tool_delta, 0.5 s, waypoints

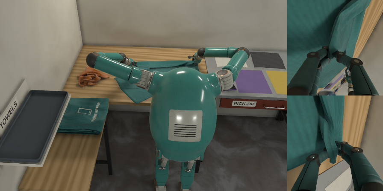R 421 1237 1961, -6 75 66, -5 -66 75, 0, tips 0 -6 146, 12 4 146, -12 6 147. L -50 1209 1805, 44 74 51, 16 -62 77, 0, tips 0 1 144, 12 -5 147, -12 -3 147. Base. Camera 2074, 0 63 78, 100 0 0

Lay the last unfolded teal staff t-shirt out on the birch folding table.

R499490500t500526484i500480489m500478488 L498469511500500505501t500479486i500519489m500521488
